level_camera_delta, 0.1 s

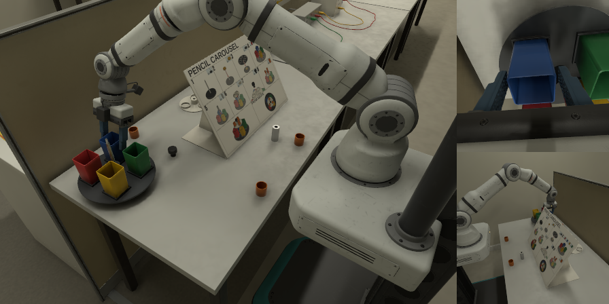R -340 606 740, -15 96 -24, 85 0 -52, 63. Base. Camera 703, 0 66 75, 100 1 0

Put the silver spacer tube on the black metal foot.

R500494500500500500500 B500500500
